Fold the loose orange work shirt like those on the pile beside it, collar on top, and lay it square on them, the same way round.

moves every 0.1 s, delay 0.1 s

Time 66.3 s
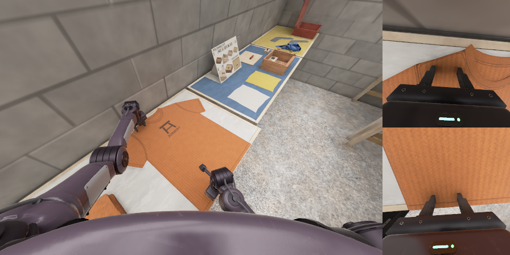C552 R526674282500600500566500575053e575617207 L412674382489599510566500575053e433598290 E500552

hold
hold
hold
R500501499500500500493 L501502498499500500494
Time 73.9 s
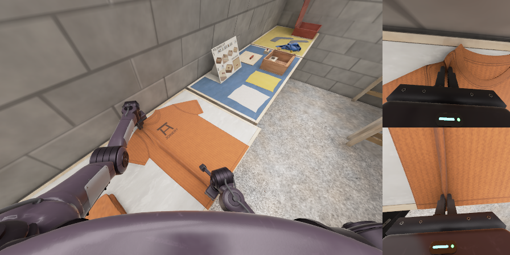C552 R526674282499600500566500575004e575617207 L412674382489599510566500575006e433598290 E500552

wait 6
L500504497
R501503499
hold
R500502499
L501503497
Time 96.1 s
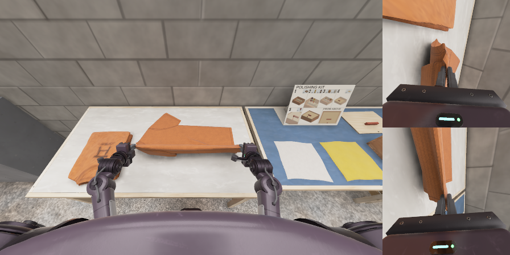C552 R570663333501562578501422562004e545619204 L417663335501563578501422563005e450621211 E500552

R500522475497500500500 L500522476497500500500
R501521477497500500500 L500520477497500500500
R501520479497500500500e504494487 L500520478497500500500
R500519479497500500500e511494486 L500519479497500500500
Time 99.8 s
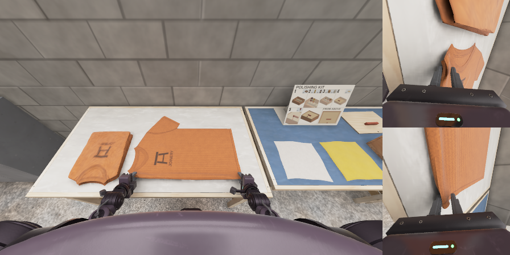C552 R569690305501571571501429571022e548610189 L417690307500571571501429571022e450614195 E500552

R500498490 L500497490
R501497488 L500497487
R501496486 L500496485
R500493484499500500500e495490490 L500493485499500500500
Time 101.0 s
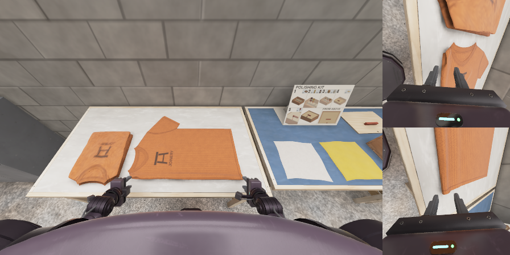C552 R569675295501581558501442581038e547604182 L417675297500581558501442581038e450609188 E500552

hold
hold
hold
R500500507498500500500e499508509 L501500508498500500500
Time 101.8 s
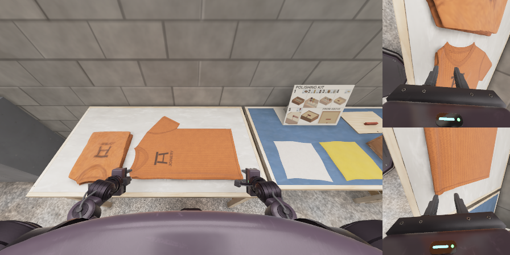C552 R569674306500587550502450587042e550612192 L417673308500587550501450587041e445616198 E500552

R499500528493500500500 L500500529493500500504
R499500530493500500500e502520541 L500500531493500500500
R499500532493500500505 L500500532493500500500
R499500533493500500500 L500500532492500500500
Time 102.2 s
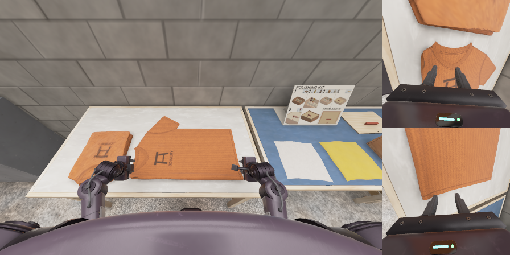C552 R568674318500591542501458591047e552621210 L417674320500591542501458591045e441623217 E500552

R500500533492500500500 L501500533492500500504
R500500533492500500500 L501500533492500500500
R500501533492500500503 L500501533492500500500
R500501532492500500500 L500501532492500500500
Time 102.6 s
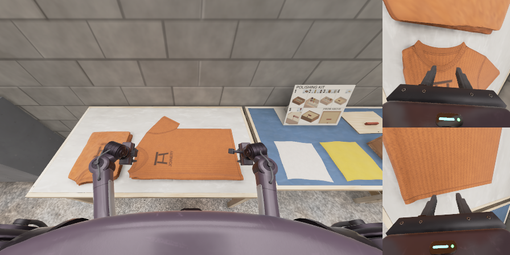C552 R568674332500595530501470595050e555625230 L417674335500596530501470596049e438625237 E500552

R500501531492500500500 L500501531493500500500
R500504531493500500500 L501504531493500500500
R500507530494500500500 L501507530493500500500
R500510528494500500500 L500509528494500500500
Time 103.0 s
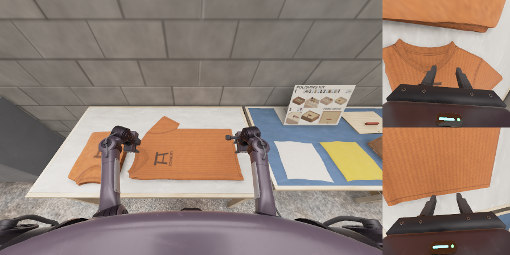C552 R569677348500599517501483599050e559622250 L417677351501599516501484599049e433621255 E500552

R500512526494500501500 L500511526494500500500
R500513525494500501500 L500513525494500500500
R499513523495500500500 L501513523495500500500e487476539
R500512521495500500500 L500512520496500500500
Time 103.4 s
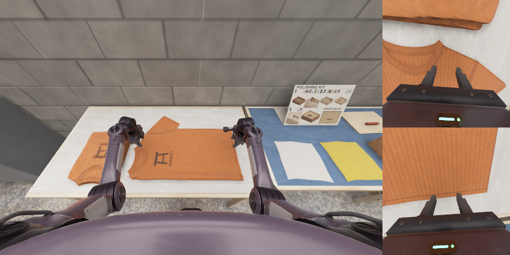C552 R569683360500600507501493600050e562616267 L418683362501600507501493600049e428612271 E500552

R500511518496500500500 L500512518496500500500
R500510515497500500500 L501510515496500500500
R500509512497500500500 L500507512497500501500
R500504506 L500504505
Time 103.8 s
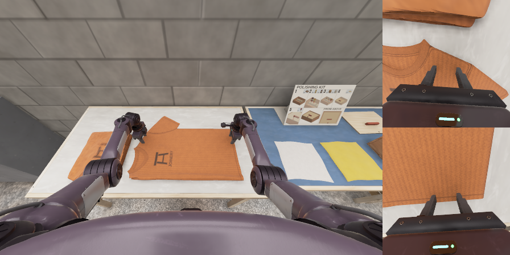C552 R569689367499600500502500600050e563606281 L417689370500600500501500600049e427600286 E500552

L500500499500500500500
hold
R500497497
hold
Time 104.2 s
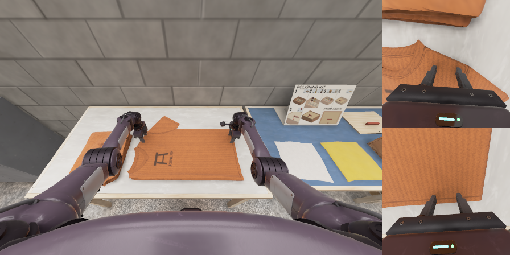C552 R569689368500600500501500600050e563605282 L417689370500600500501500600049e427598288 E500552

hold
L502497497
hold
R500498498 L502497496
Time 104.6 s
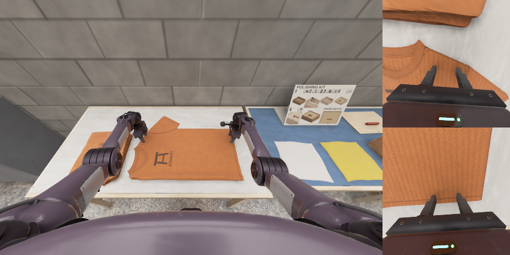C552 R569689368500600500502500600050e563605281 L417689370500600500501500600049e427599287 E500552

hold
hold
hold
R500500498 L500500497
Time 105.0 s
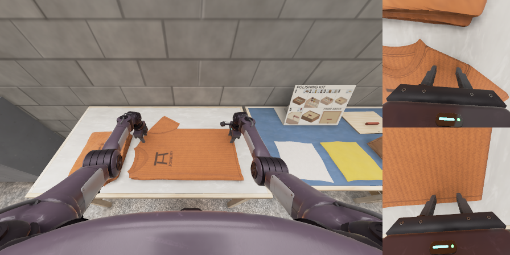C552 R569689368500600500502500600050e563605282 L418689370500600500501500600049e427599287 E500552

R500504498e499501505 L500504497e500501504
R500508498e499506505 L501507497e500506504
R500507498e499505505 L501506497e501505504
Re499499505 Le501499504
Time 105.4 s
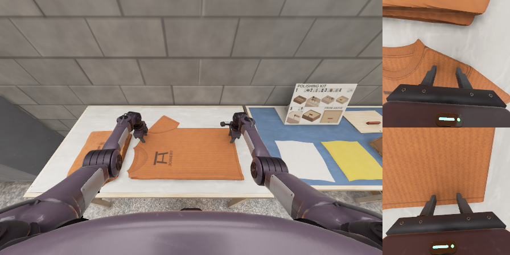C552 R569689368500600500501500600050e563605281 L418689370500600500501500600049e427599287 E500552

hold
L501498497
hold
hold
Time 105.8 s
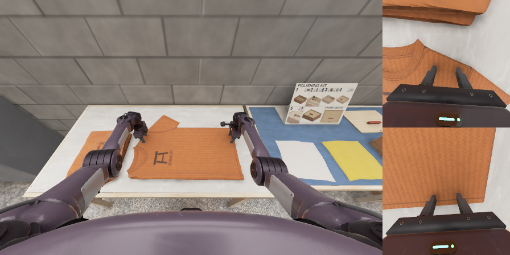C552 R569689368500600500502500600050e563605282 L418689370500600500501500600049e427599287 E500552

hold
R499500498 L500500498
R499502498 L500502497
R500502498 L501502497
R501501498 L501501498
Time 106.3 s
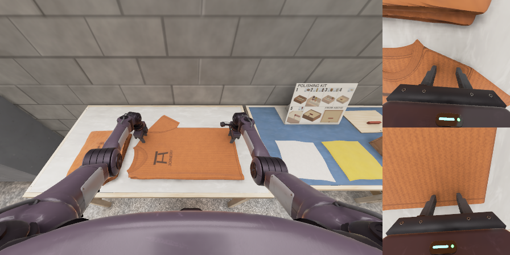C552 R569690368500600500502500600050e563604282 L418690370500600500501500600049e428598288 E500552

R500501498 L501500498
R500502498 L501501497
R500502498 L501501497
R500501498
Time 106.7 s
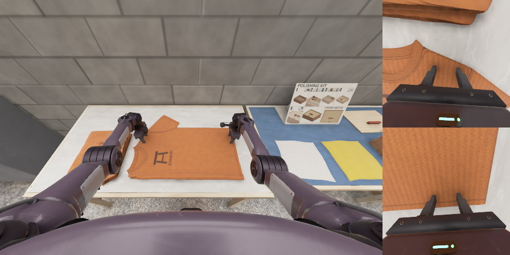C552 R569691369500600501502499600050e563603284 L417691371500600500501500600049e428596290 E500552

R500502498
hold
L501502496
hold
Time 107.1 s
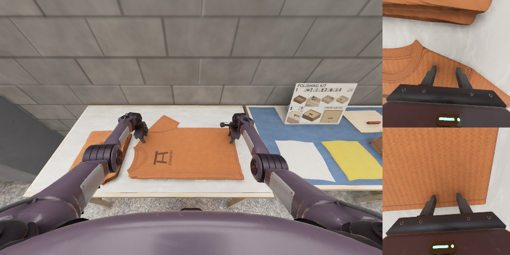C552 R569691369500600500502500600050e563603284 L418691371500600500501500600049e428596291 E500552

hold
hold
R500502498
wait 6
R500502497500500500493 L501502496500500500496
L501502495
R500502496 L501502494500500500490
R500502495500499500490 L501502494500500500490
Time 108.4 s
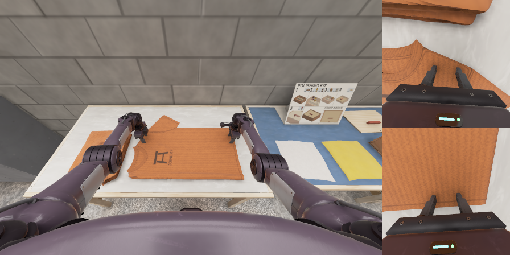C552 R569691369500600500502500600050e563603284 L418691370500600500501500600039e428597289 E500552

R500502494 L501503494
R500502494500500500496 L501502493
R500502494500500500490 L501502493500500500494
R500502494500500500496 L500503493
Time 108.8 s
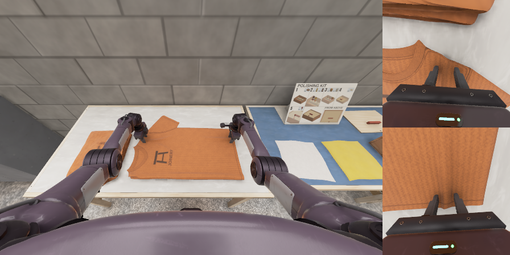C552 R569691367500600501501499600030e563605282 L418691369500600501502499600033e427599287 E500552

R500502495 L500503494500500500497
R500503495 L500502493
R500503494500500500490 L500503493499499500495
R500503494499500500490 L500503493
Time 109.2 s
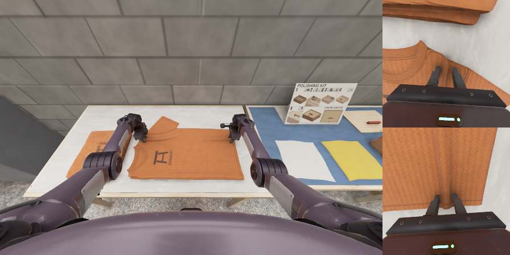C552 R569691367500600501501499600033e563606281 L418691368500600500501500600025e427601286 E500552

R500503494 L501503494500500500497
R500503494 L501503493
R500504494500500500494 L500503493500500500495
R500503494 L500503493
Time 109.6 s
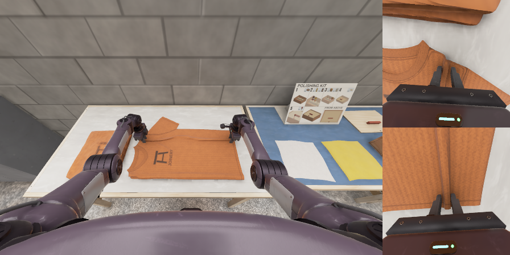C552 R569691366500600501501499600022e563607280 L418691367500600501501499600018e427603284 E500552

R500503493499500500490 L500503494499500500496
R500503494 L500503493
R500503495500500500497 L500503494500500500496
R500503494 L500503494
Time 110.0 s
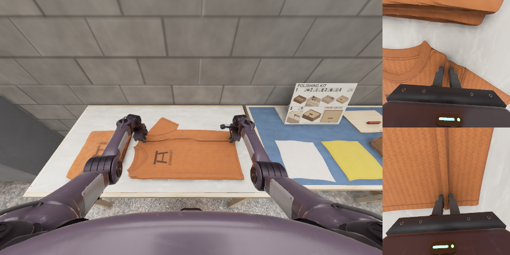C552 R569691365500600501501499600011e563608278 L418691367500600501501499600011e427604283 E500552

R500503493499500500497 L500503494499500500497
L500503493
R500503495500500500497 L501503493499500500497
R500503494 L501503493
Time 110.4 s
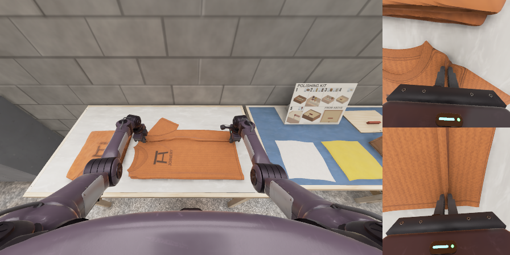C552 R569691364500600501501499600003e563609277 L418691365500600500501500600004e427605282 E500552

R499503494 L500503494
hold
hold
R500503496499500500490 L500503495500500500490
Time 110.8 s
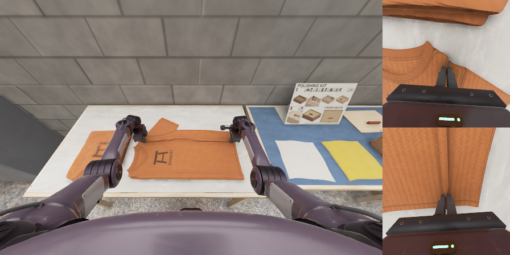C552 R569691363500600501501499600003e563610276 L418691365500600501501499600003e427605281 E500552

hold
R500504496
hold
hold
hold
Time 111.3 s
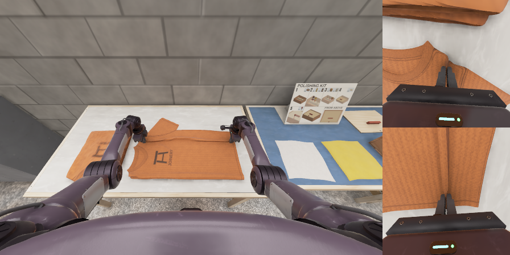C552 R569691364500600501501499600003e563610277 L418691365500600501501499600003e427606281 E500552

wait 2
Le507502501
Le513505499
L501503496e513504500
Le512501503
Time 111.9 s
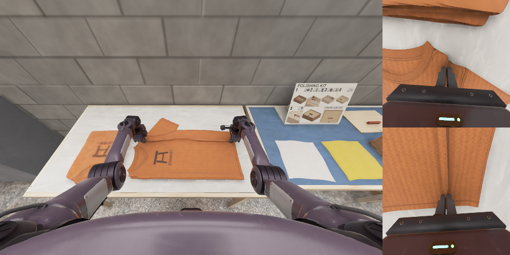C552 R569691364500600501501499600003e563610277 L418691365500600501501499600003e431608279 E500552

Le512499505
Le512497507
Le511495509
Le510492511
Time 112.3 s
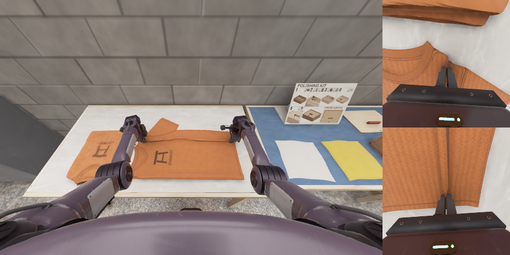C552 R569691364500600501501499600003e563610277 L417691365500600501501499600003e436608281 E500552

Le509490513
Le508487515
Le506485517
Le504483518
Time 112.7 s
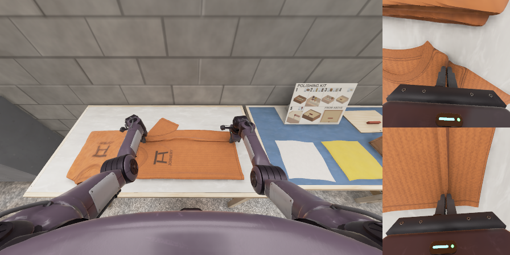C552 R569691364500600501501499600003e563609277 L417691365500600501501499600003e440603285 E500552

Le502483517
Re494500502
Re489500501
Re488499503
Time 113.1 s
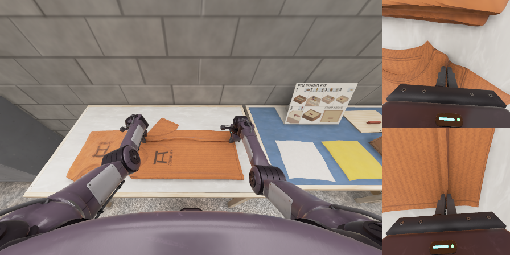C552 R569691364500600501501499600003e560610276 L417691365500600501501499600003e442600289 E500552

R500504496499500500500e488497505
Re489495507
Re489493509
Re489491511
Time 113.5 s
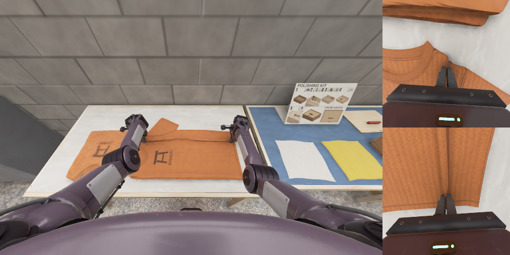C552 R569691364499600501501499600003e555609278 L418691365500600501501499600003e442600289 E500552

Re490489513
Re490486514
Re492485516
Re493483517
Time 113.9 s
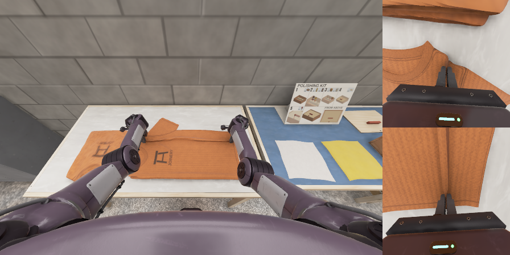C552 R569691364499600501501499600003e551605283 L418691365500600501501499600003e442600289 E500552

Re495481518
R500503496e498482517 L501502496
R501498494e497493506 L500498496
R502491493500500500500e496505494 L499492496500500500500
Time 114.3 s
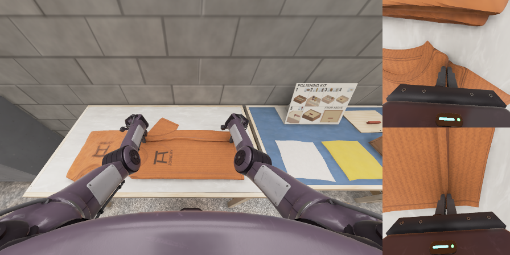C552 R569690363500600500501500600003e548600287 L418690365500600501501499600003e442600288 E500552

R502485494502500500500e496511488 L499485495502500500500
R501482494503500500500e497512486 L500481494503500500500
R501481493503500500500e499512486 L500481493503500500500
R501481493504500500500e501512486 L500481494503500500500
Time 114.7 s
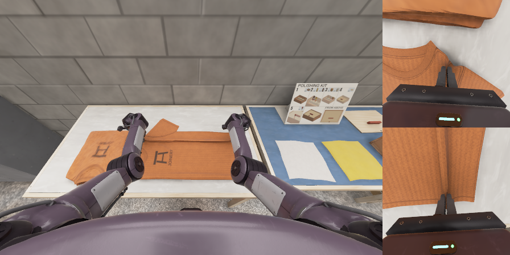C552 R569683361500600505501495600003e546607279 L417683363500600505501495600003e446605283 E500552

R501481493504500500500e503512484 L500480494504500500500
R501480493504500500500e505512484 L500479493504500501500e501511486
R501478491504500500500e507512483 L500479490504500501500
R500478490504501500500e509512482 L499478489504499500500
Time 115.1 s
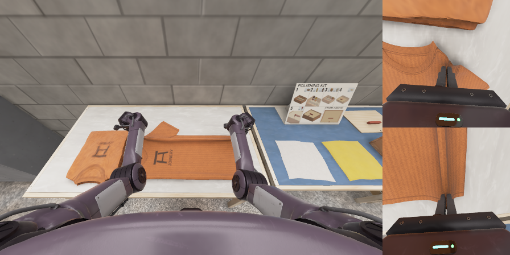C552 R569673357500599512501488599003e548614270 L417673359500599512501488599003e447611275 E500552

R501478489505500500500e510511482 L499477489505500499500
R501478487505500500500 L500478488505500500500
R501478486505500500500 L500478486505500500500
R500478485505500500500 L499478485505500500500
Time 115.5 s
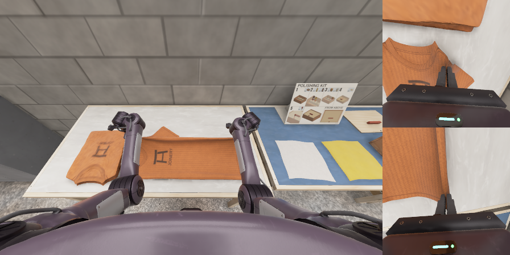C552 R569664352500598520501480598003e553619261 L417663354500598520501480598003e444616268 E500552

R500478484505500500500 L499479484505500500500
R500479484505500500500 L500478484505500500500
R501479483505500501500 L500478483505500500500e485508479
R501479483505500501500 L499479483505500500500e487508477
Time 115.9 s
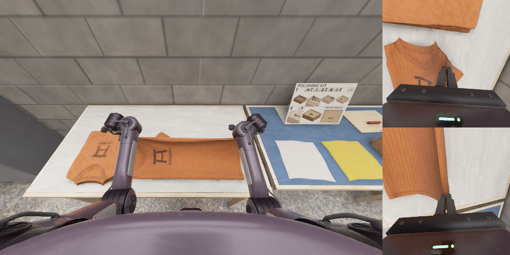C552 R569655346500596526502474596003e559622252 L417655348500596526501474596003e437620258 E500552

R500480482505500500500 L499480482505500500500e491507477
R500480481506500500500 L500480481505500499500
R500481480506500500500e514501483 L501481480506500499500
R500483479505500500500 L500482479506500500500
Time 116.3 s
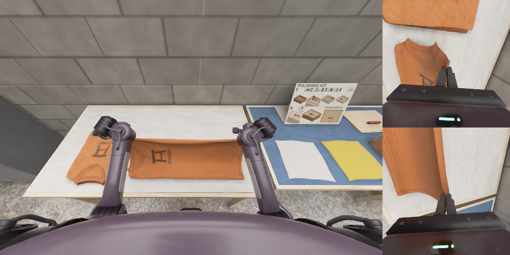C552 R569646337500593536501464593003e565623243 L417646339501593536501464593003e433623247 E500552

R500485479505500500500 L500484479505500501500e491502480
R501485479505500500500 L500485479505500500500e491501481
R501486478505500500500 L499487478505500500500e497501481
R500488478505500500500 L499488478505499500500e502501480
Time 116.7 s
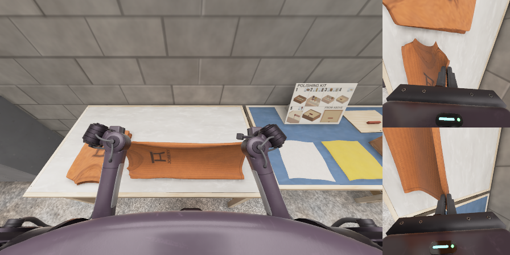C552 R569640329500591542501458591003e569623233 L417640331500591542501458591003e430624237 E500552

R500489478505500500500 L500489478505499500500e506501480
R501490479504500499500 L500490479504500500500e508501481
R501492479504500499500 L500491479504500500500e511501482
R500493480504501500500 L500493480504500500500e514501483
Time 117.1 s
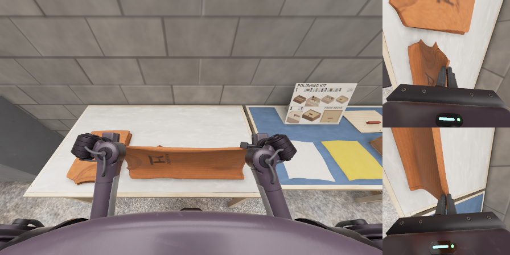C552 R569636320500588548501452588003e568623223 L417636322501588548501452588003e434624228 E500552

R500494481504501500500 L500494481504500500500e517500485
R500495482504500500500 L500495482504500500500e518499487
R500496482504500500500 L500496482504500500500e520499489
R500497483503500500500 L499496484503500500500e521499491
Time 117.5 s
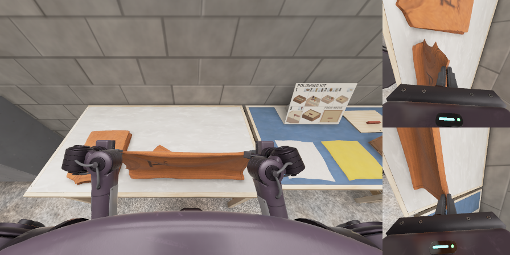C552 R569634312500584554502446584003e557623214 L417633315501584554501446584003e442624222 E500552

R500497485503500500500 L499497486503500500500e524498493
R500496488e488498494 L500498487e526497496
R500498492e504499496 L501499492501500500500e517497498
L501499497501500501500e506499500
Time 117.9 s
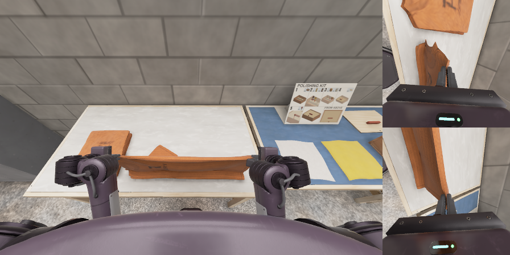C552 R569632307500583556502444583003e550621211 L417633310501583556501444583003e452623220 E500552

Le501500501
hold
hold
hold
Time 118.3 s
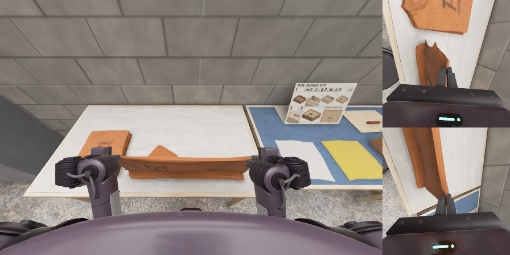C552 R569633307500583556502444583003e551622211 L417633310500583556501444583003e452623220 E500552

hold
R500499499
hold
hold
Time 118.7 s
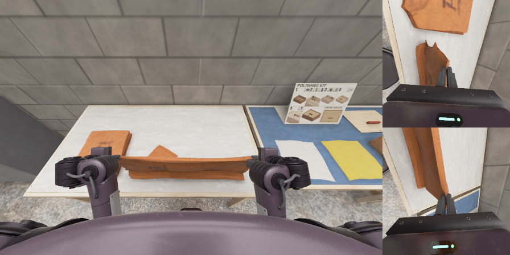C552 R568632307500583556502444583003e551622211 L417633310500583556501444583003e452623220 E500552

hold
hold
hold
hold
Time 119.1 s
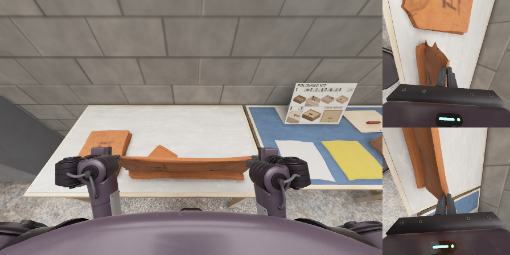C552 R569632307500583556502444583003e551622211 L417633310501583556501444583003e452623220 E500552

hold
hold
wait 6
R500498499501500499500
R500496501 L499496500
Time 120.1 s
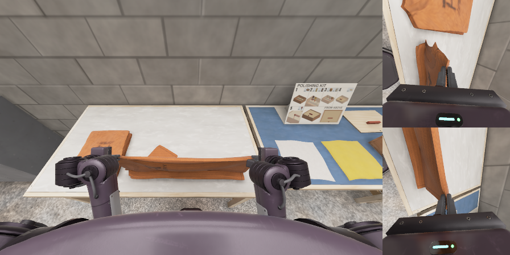C552 R568632307501583556501444583003e550621211 L417633310501583556501444583003e452623220 E500552

R500495503e528500501 L498493501498500499500e480501495
R500495503499500500500e540499501 L499493502497500500500e475501494
R500496502497500500500e540496500 L500496502497500500500e479500496
R500499501496500500500e529495501 L501499502497500500500e483500499
